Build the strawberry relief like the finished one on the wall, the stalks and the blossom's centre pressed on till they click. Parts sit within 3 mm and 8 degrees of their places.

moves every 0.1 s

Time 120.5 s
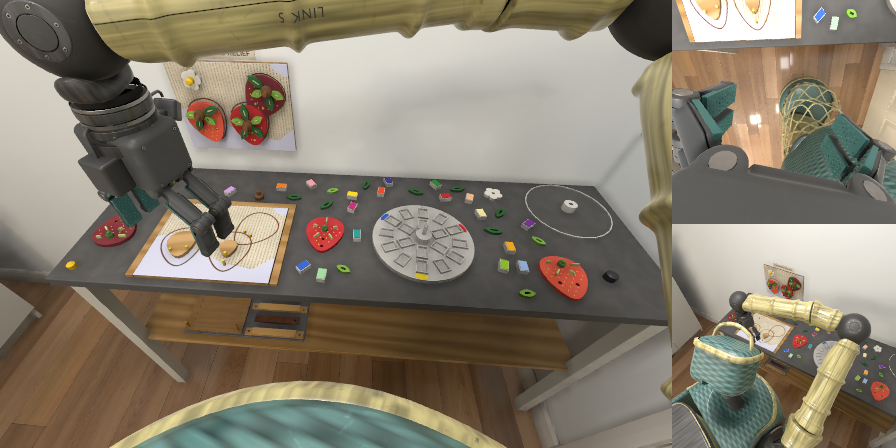C546 R446574319499600500592500461112e567511323 E523546

hold
B500500502
B500500507
B500500514
B500500522
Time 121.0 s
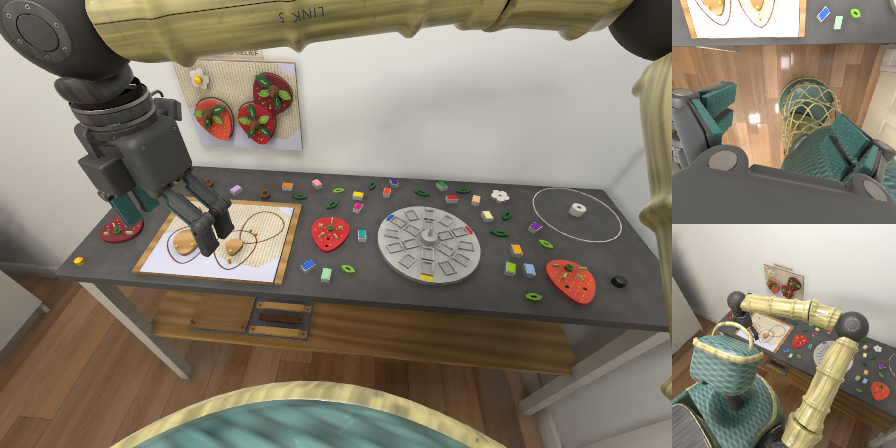C546 R446574319499600499592500461112e568511323 E523546

R499500500 B500500529
B500500535
B500500541
B500500548
B500500554
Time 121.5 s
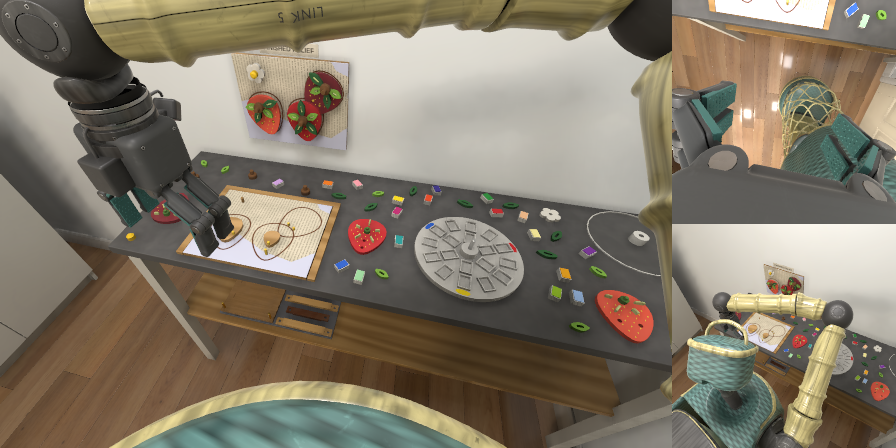C546 R446574319499600499592500461112e569511322 E523546

R499500499 B500500559
B500500564
B500500568
B500500572
B500500576
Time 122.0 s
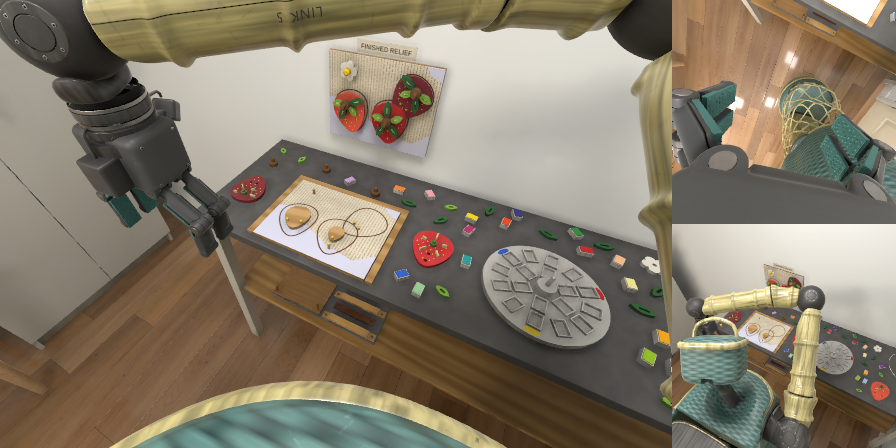C546 R446574318499600499592500461112e570511321 E523546

R499500500 B500500578
B500500580
B500500582
B500500584
B500500584
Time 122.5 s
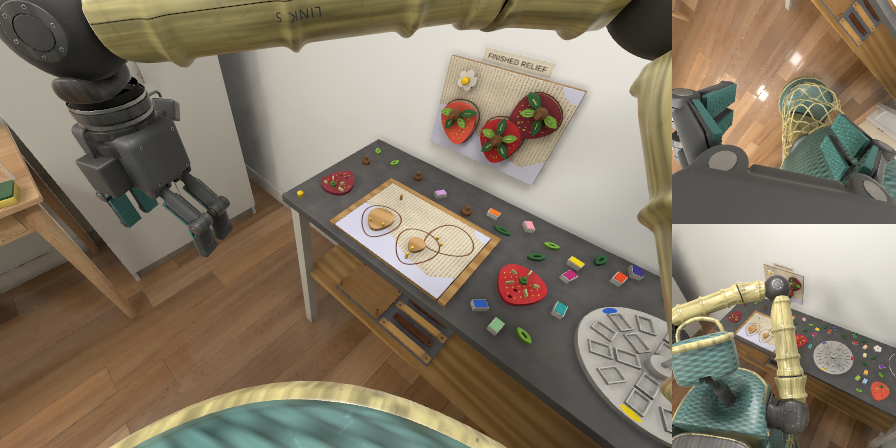C546 R446574318499600499592500461112e570511321 E523546

B500500584
B500500582
B500500581
B500500579
B500500577
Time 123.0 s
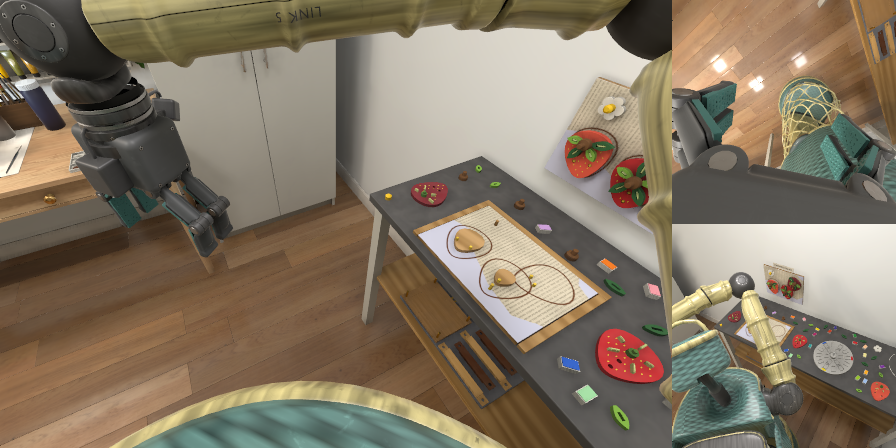C546 R446574318499600499592500461112e566511323 E523546

B500500573
B500500570
B500500565
B500500561
B500500555
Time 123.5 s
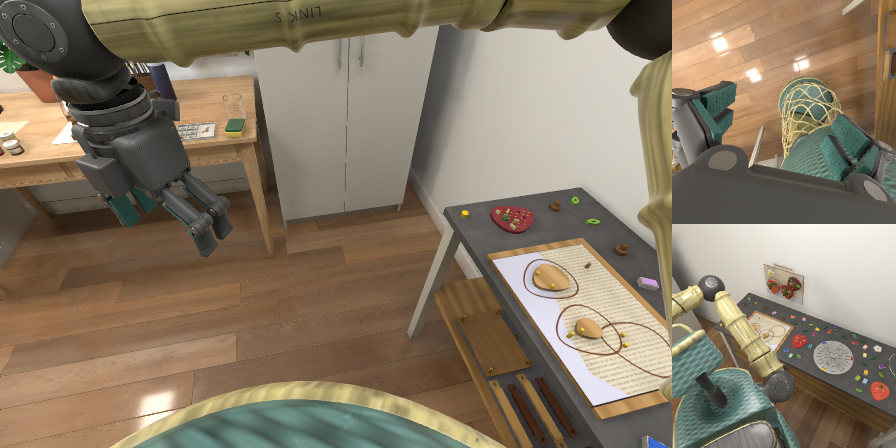C546 R446574318500600499592500461112e569511322 E523546

B500500550
R501500500 B500500544
B500500538
B500500531
B500500524
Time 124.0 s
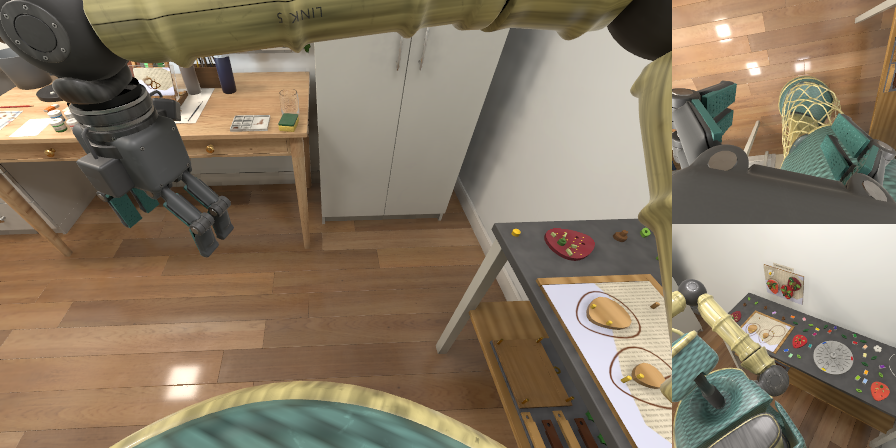C546 R446574318499600500592500461112e568511323 E523546

B500500517
R501500500 B500500510
B502500503
B512500500
B528500499
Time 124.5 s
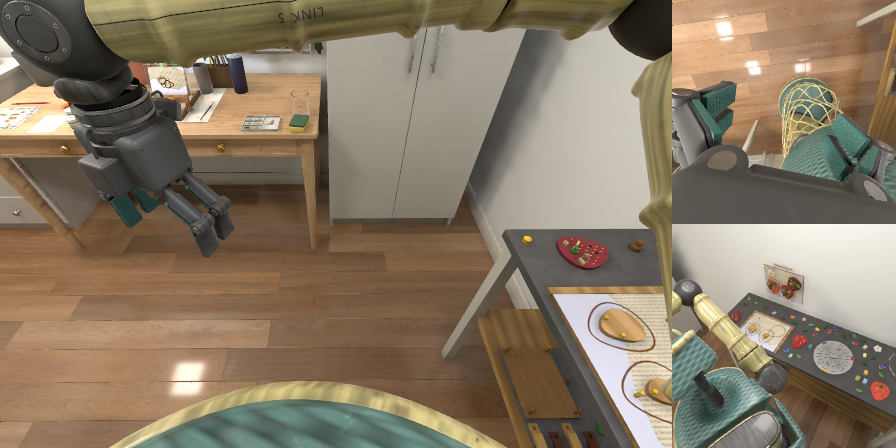C546 R446574319500600500592500461112e567511325 E523546

B541500499
B546500499
B543500500
B533500500
B517500500
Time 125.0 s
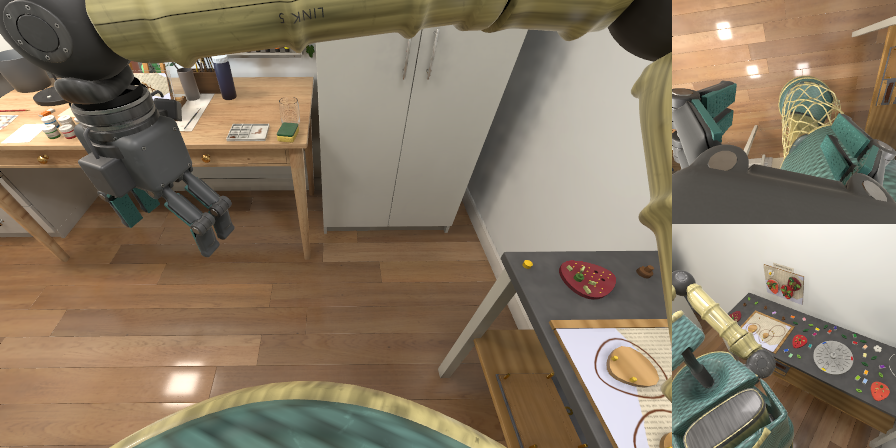C546 R446574318499600499592500461112e566511322 E523546

R499499498 B504500495
B500500486
B500500475
B500500464
R502500501 B500500453
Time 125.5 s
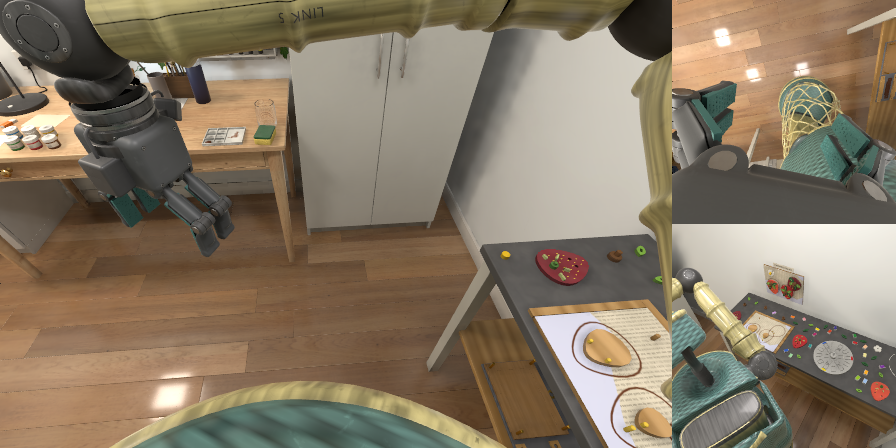C546 R446574319499600499592500461112e565511324 E523546

B500500443
B499500436
B499500431
R500500500 B500500426
B500500423
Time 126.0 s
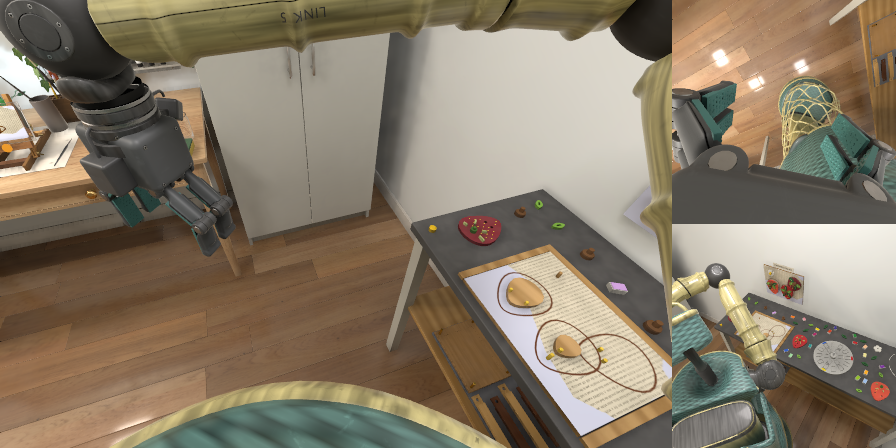C546 R447574319499600499592500461112e564511326 E523546

B500500422
B500500423
B500500425
B500500429
B500500436
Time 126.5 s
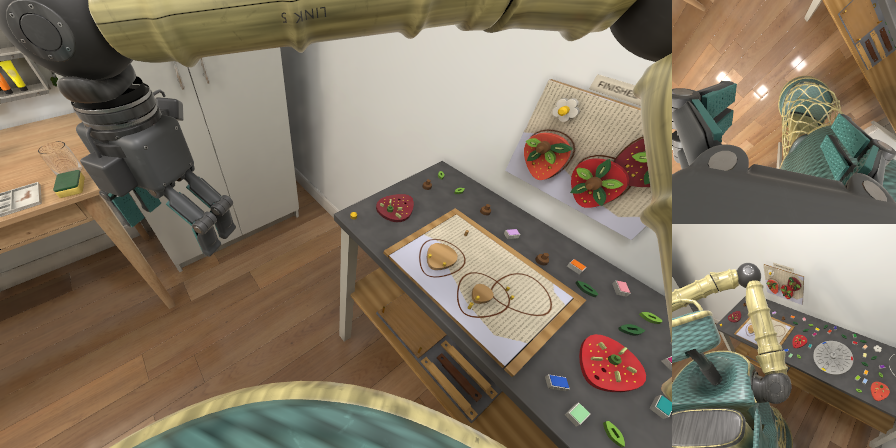C546 R447574319499600499592500461112e567511324 E523546

B500500445
B500500454
R499500500 B500500463
R499500500 B500500474
B500500486
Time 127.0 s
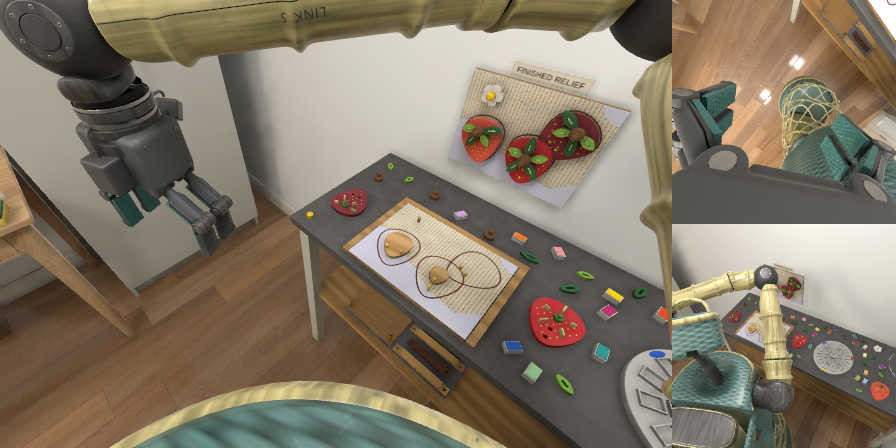C546 R446574319499600499592501461112e567511324 E523546

R498500499
hold
hold
hold
E499500
E484500
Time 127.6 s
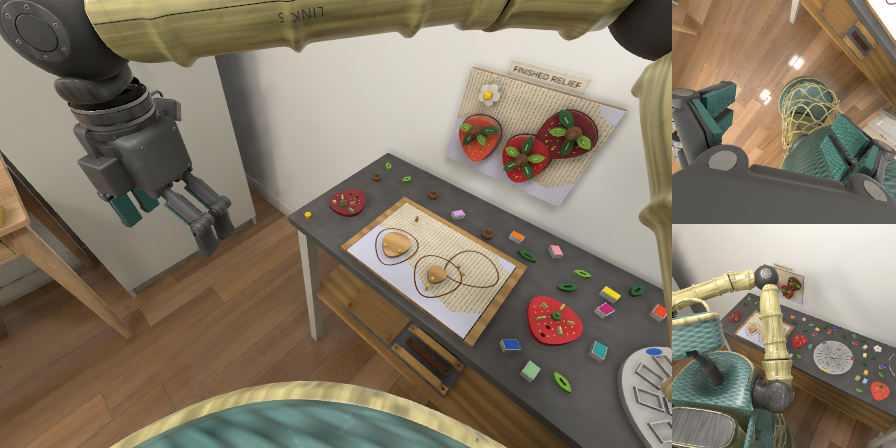C546 R446574318499600499592500461112e567511324 E523546

E456500
E422500
E393500
E377500
E379500
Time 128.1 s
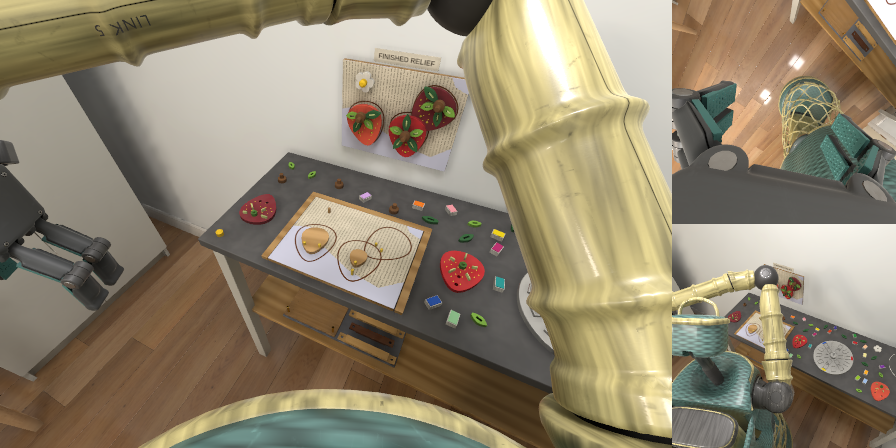C546 R415574291500600499600500501112e524511344 E499546

E399500
E433500
hold
hold
hold
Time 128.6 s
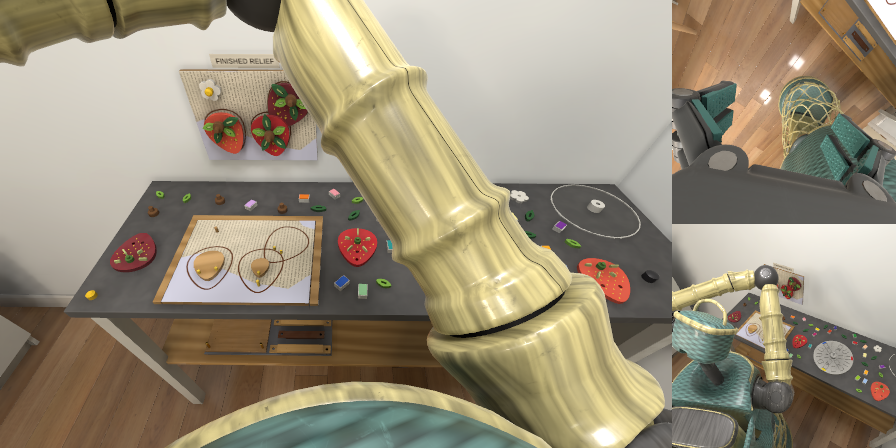C546 R399574257500600499593500537112e481511346 E478546

hold
hold
hold
R499500504500503500500
R497500510500509500500
R494500524500521500500
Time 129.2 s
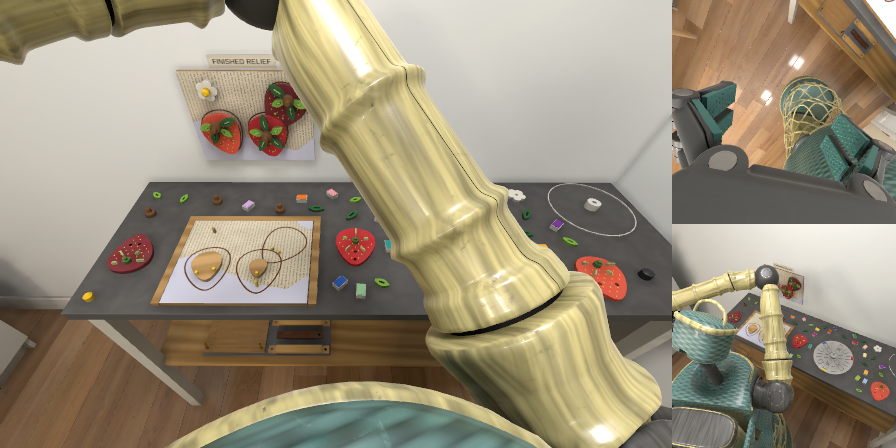C546 R398574259500600499595500531112e482510346 E478546

R491500538500534500500
R488502550500544500500
R486507556500550501500
R485520559501553501500
R484532559501553500500
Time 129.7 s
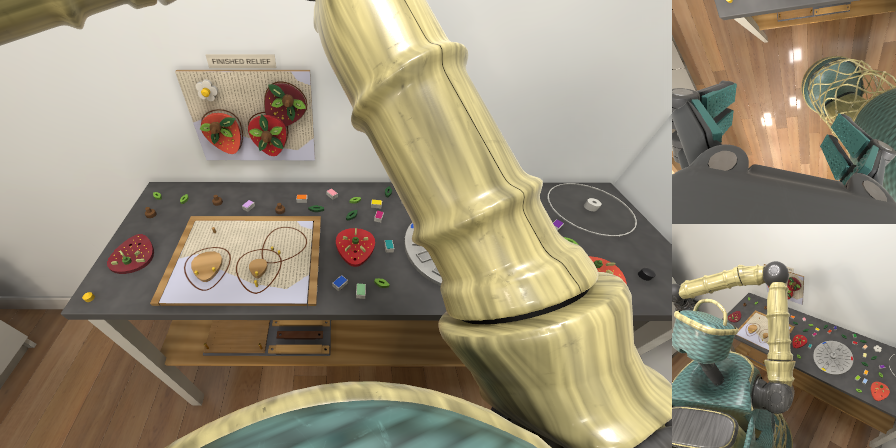C546 R391579286499600499587500451112e493504349 E478546

R484541560500553500500
R485545561501553501500e502500501
R486546561501554501500e497501499
R485546559501553500500e492504499
R484546559501553500500
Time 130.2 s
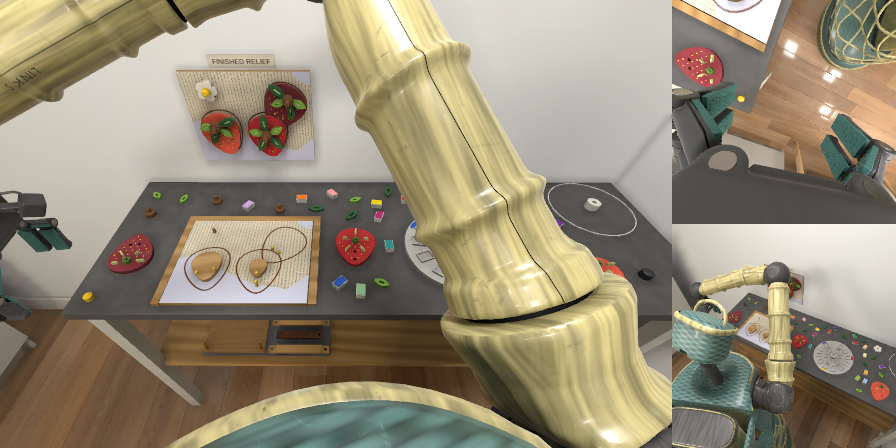C546 R383602319500600499504499400112e493506350 E478546

R484546559501553500500
R485547560501553501500
R484547558501553501500
R484546556502551500500e475520497
R486546553502547500500e474523497
